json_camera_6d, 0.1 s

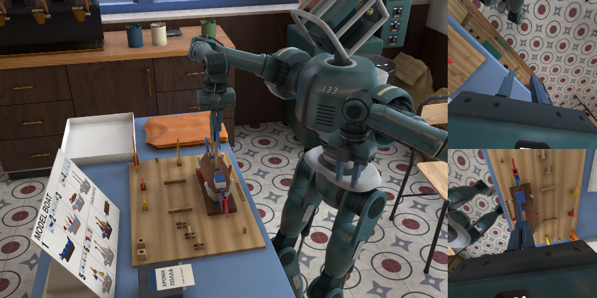R -22 -67 1410, 1 87 50, -98 11 -17, 4. L 318 79 1164, 2 86 50, 74 33 -59, 32. Base. Camera 1809, -1 -87 -50
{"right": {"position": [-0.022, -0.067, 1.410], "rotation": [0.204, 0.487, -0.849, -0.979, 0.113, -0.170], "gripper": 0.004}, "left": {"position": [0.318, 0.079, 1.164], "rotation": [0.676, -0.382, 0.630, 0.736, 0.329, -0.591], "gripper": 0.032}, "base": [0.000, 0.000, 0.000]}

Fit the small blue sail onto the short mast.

{"right": {"position": [-0.022, -0.063, 1.412], "rotation": [0.204, 0.487, -0.849, -0.979, 0.114, -0.170], "gripper": 0.000}, "left": {"position": [0.318, 0.079, 1.164], "rotation": [0.676, -0.382, 0.630, 0.736, 0.329, -0.591], "gripper": 0.032}, "base": [0.000, 0.000, 0.000]}
